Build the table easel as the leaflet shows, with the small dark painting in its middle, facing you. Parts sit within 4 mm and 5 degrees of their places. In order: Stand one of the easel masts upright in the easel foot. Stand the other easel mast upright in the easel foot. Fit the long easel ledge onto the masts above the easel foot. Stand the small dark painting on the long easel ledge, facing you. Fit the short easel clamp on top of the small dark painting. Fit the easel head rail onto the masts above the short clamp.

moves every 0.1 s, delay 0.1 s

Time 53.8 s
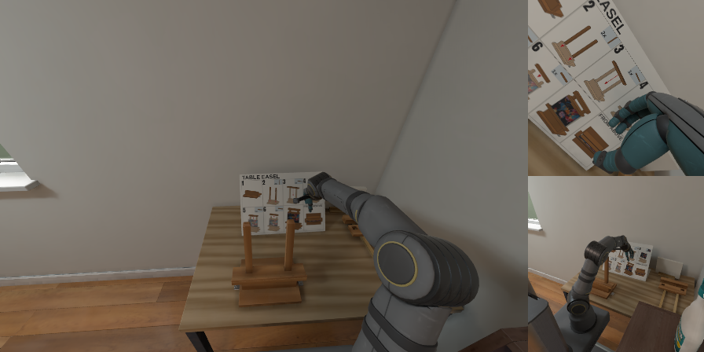C532 R546624388514599503498497600035t513515604i518563605m504563605e555560285

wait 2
R500499500
R500494500e502496500
R500486500e502487500
R500477500e502479500
R501471500e500474499
R501469500e500474499
R500471501e500475500
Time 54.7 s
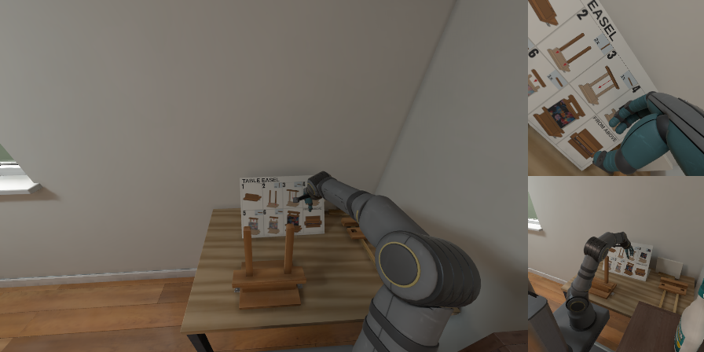C532 R545626384514599503499497600035t513515604i518563605m504563605e554563281

R500475501e500476501
R500482501e500476502
Re500484501
hold
hold
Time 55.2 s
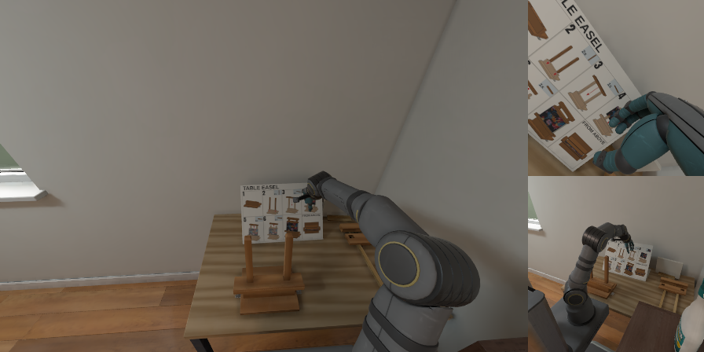C532 R547620387514599503499497600035t513515604i518563605m504563605e555557284

hold
hold
hold
B505499500
B518497500
B534494501
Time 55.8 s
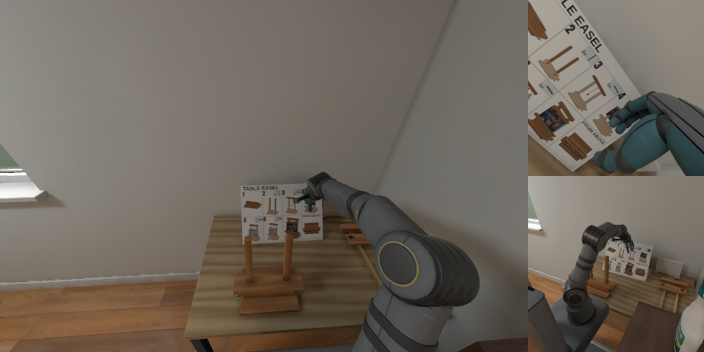C532 R547621387514599503499497600035t513515604i518563605m504563605e555558284

B546493501
B550492501
B545493501
B532495501
B515497500
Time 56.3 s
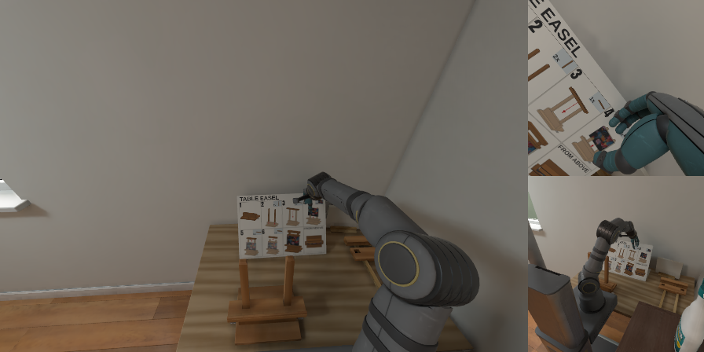C532 R551623389514599503499497600035t513515604i518563605m504563605e560559286

hold
hold
R500499499
hold
hold
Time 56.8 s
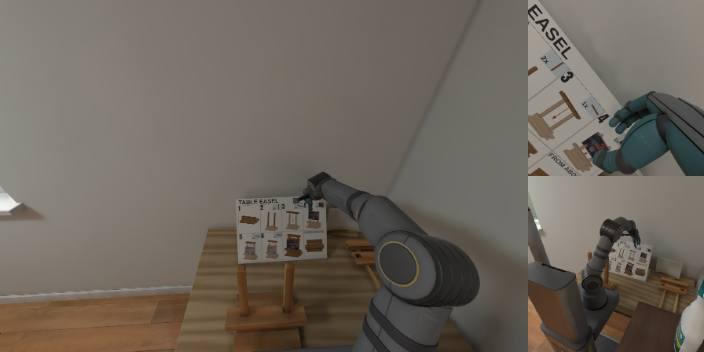C531 R547622390514599503499497600035t513515604i518563605m504563605e555559288

hold
R510500501501498500500
R521501502502496500500
R537503504503494500500
R548504506504493499500
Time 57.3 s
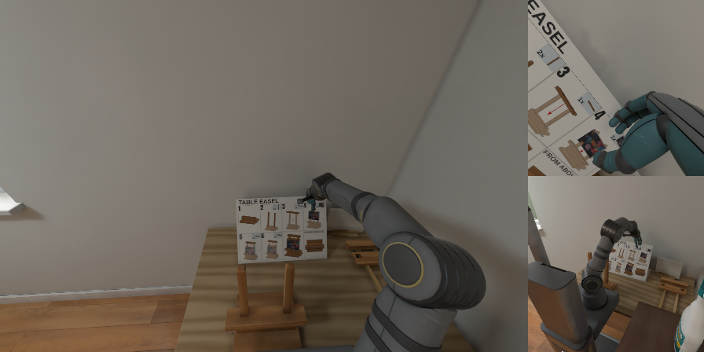C533 R551626386514599505497496600035t513515604i518563605m504563605e555563282

R557508510505493499500
R560513515505495498500
R560519520505498498500
R557522524504501497500
R554525527504504497500e524532522
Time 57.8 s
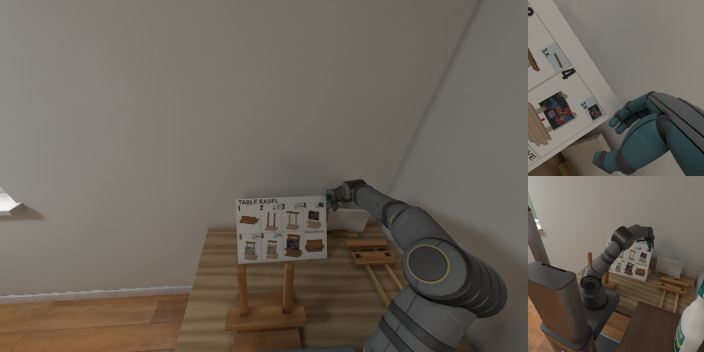C533 R573631391516598512489490599035t513515604i518563605m504563605e568570284

R552527529504505497500
R550530531504506497500
R548530532503507497500
R542528531503508497500
R536524528503507497500
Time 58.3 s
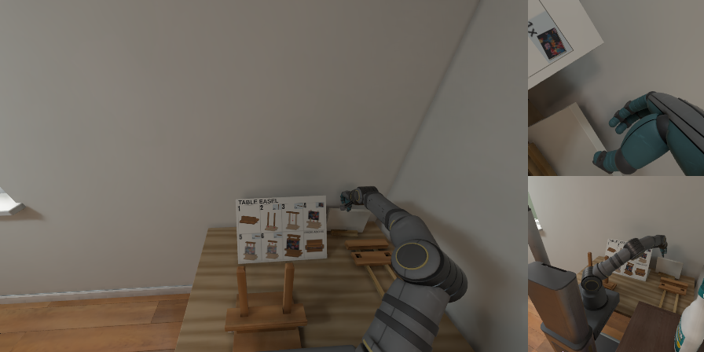C533 R599644405521597515497485599035t513515604i518563605m504563605e577586295

R527519521502505497500
R518513515502504498500
R509507508
R503502504501501499500
hold
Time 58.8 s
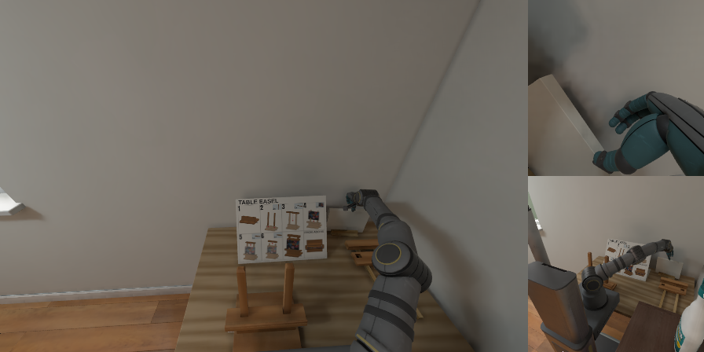C533 R609651412525596516503482598035t513515604i518563605m504563605e577600304

R500499500
hold
hold
R500505500
R500511500
R500519500
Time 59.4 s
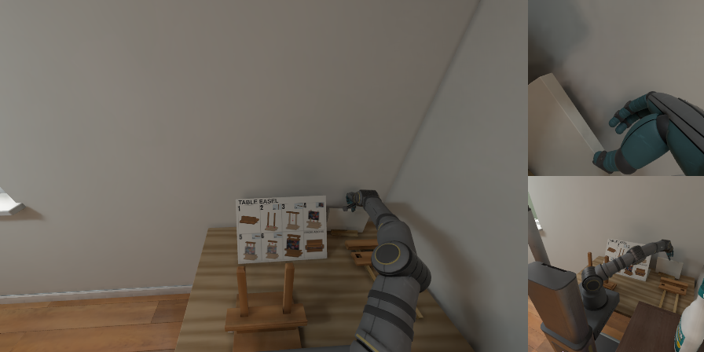C533 R609652413525595517503482598035t513515604i518563605m504563605e576600305

R500521500t500503500i500498500m500497500
R500520500t500505500i500496500m500495500
R500514500t500505500i500496500m500495500
R500508499t500505500i500496500m500495500
Rt500504500i500496500m500495500
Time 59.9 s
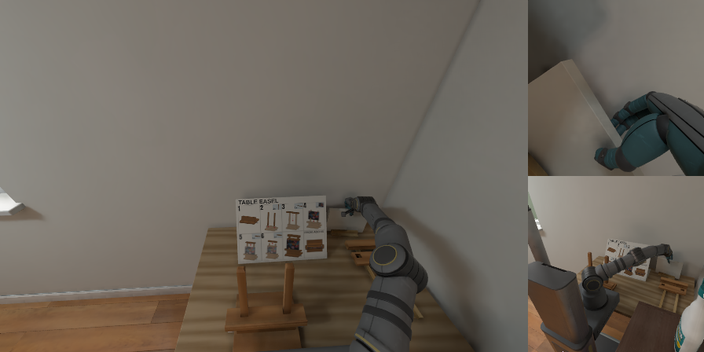C533 R609660413525595516503482598026t513520604i518559605m504559605e577603306

Rt500504500i500496500m500495500
Rt500504500i500496500m500495500
Rt500504500i500496500m500495500
Rt500504500i500496500m500495500
Rt500500499i500496500m500500499
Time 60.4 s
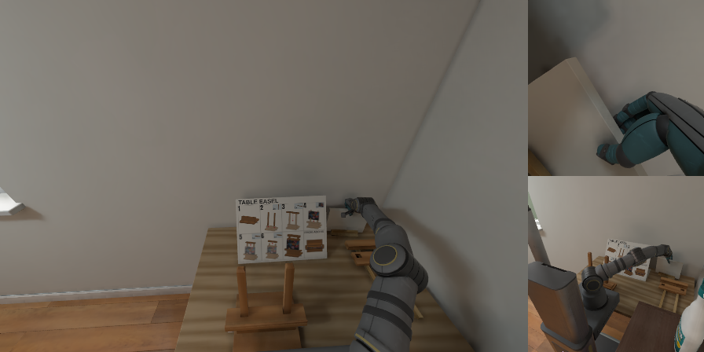C533 R609661412525595516503482598016t513524605i518554605m504552606e577603305

Rt500499499i500495500
Rt500507498i500498499m500496498
Rt501516496i500494497m500493498
Rt502523493i499490496m500492498
R500498500t502522493i499489496m500492497
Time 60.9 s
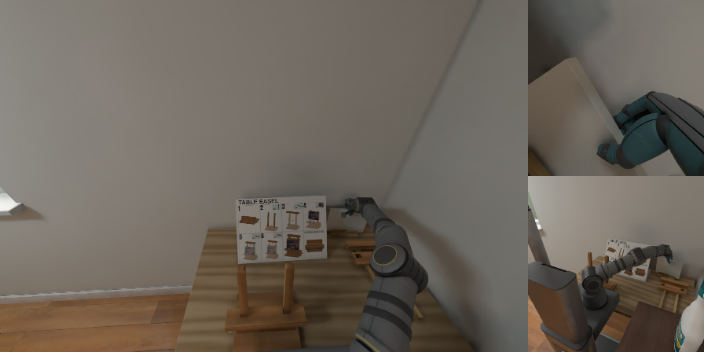C533 R609661412525595516503482598013t513525604i518551605m504551605e577603305

R500490500
R500479500t502520493i500488495m501491496
R500463499
R500451495499498499500
R499445487498493498500
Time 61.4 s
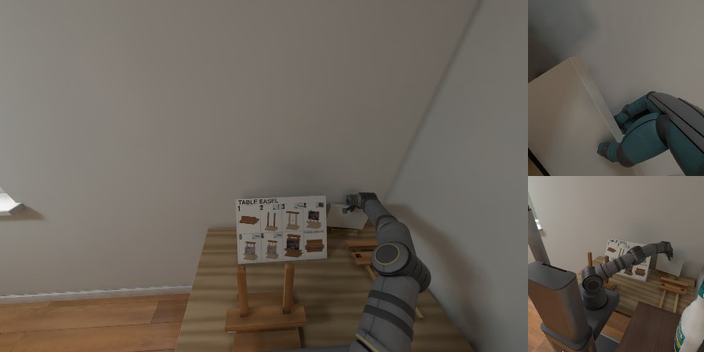C533 R609652412525595516503482598012t513526604i518551605m504551605e577601305

R498447477497487497500
R497459468497483496500e518476467
R497473463496480496500
R497485461496479495500
R496492460495478495500
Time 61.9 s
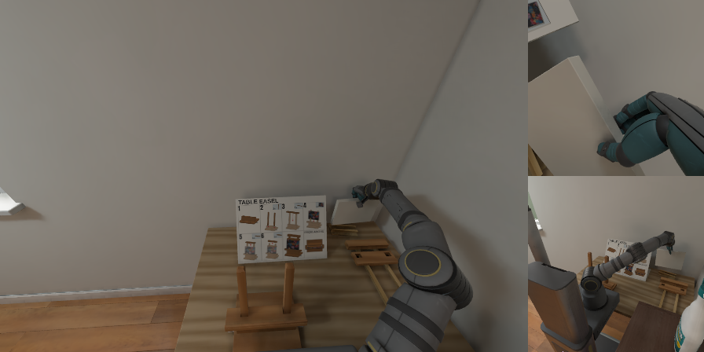C533 R608634401527595518481487597012t514526605i518551605m504551605e581590294

R496495460495478495500
R496497460495478495500
R497497460495478495500
R497497460495478495500
R497497460496478495500
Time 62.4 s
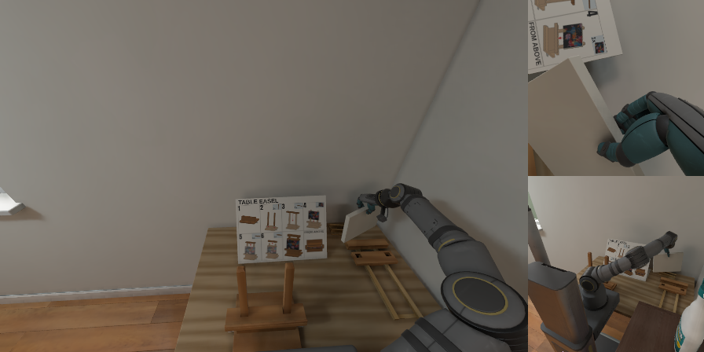C533 R607632383529594520449497586012t514526605i518551605m504551605e588586278

R497497460496478495500
R497497460495478495500e509503473
R496497460495478495500e508504475
R497497460495478495500
R497497460495478495500t500520492i499489496m500491496
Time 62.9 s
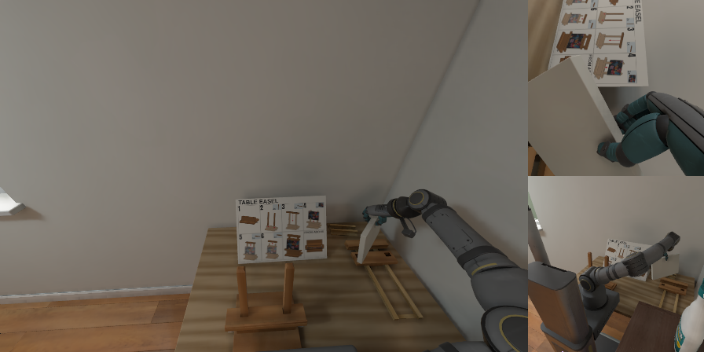C533 R605630365529593524424507564012t514526605i518551605m504551605e592587265

R497496461495478495500
R496497461495478495500
R496497461495478495500
R495497460495478495500
R493496461495478495500
